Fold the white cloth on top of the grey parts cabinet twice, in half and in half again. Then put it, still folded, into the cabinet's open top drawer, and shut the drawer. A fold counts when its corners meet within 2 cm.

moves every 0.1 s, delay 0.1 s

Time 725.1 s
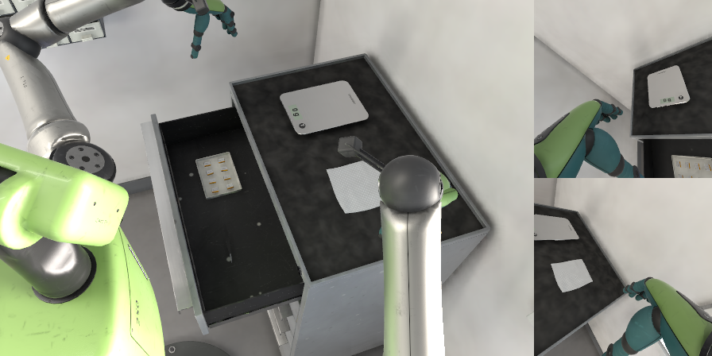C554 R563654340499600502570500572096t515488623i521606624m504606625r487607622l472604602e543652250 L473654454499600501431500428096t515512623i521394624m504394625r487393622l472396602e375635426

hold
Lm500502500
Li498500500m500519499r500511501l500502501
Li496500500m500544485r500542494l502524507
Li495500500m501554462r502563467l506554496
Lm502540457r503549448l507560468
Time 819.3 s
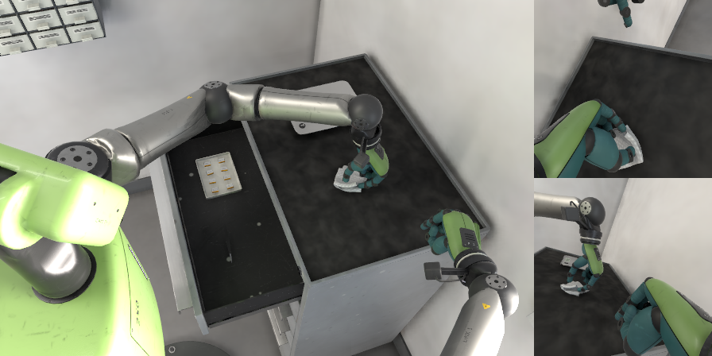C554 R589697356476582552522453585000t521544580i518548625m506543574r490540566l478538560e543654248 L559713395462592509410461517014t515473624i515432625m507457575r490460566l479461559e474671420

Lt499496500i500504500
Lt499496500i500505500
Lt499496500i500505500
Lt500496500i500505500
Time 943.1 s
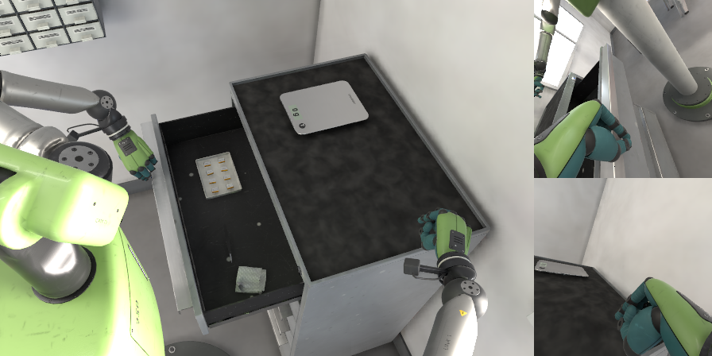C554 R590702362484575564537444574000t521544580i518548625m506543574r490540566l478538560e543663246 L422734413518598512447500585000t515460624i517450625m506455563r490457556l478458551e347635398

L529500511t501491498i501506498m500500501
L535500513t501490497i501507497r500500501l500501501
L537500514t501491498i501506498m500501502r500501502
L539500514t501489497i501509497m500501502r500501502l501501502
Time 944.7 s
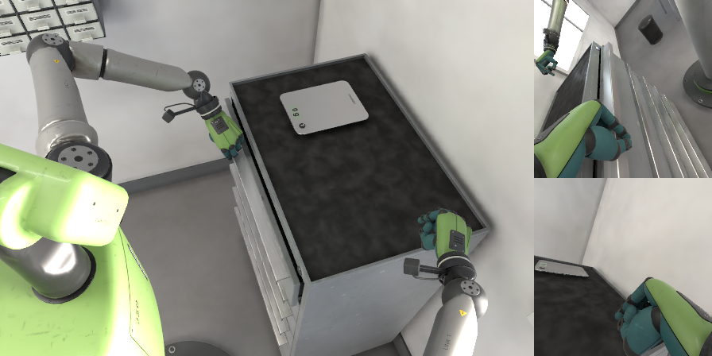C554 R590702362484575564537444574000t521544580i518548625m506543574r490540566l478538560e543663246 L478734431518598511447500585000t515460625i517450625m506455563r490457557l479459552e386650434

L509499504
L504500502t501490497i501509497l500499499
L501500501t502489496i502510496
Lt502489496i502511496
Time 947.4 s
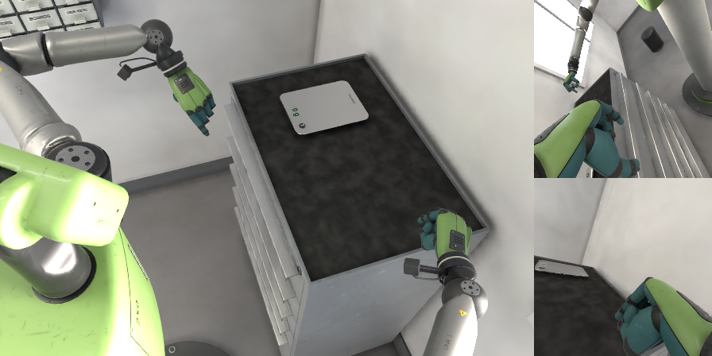C554 R590702362484575564537444574000t521544580i518548625m506543574r490540566l478538560e543663246 L461695427518598512447500585042t515492624i515414626m506456574r490460566l478461559e363644419

done
